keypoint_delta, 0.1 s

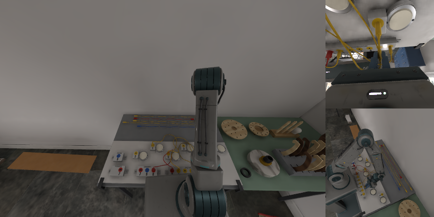R 258 693 259, -1 75 -67, 100 0 -1, 11. Base. Camera 785, 0 69 72, 100 0 0

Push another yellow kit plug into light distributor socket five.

R500506479510500500489500500 B500500500
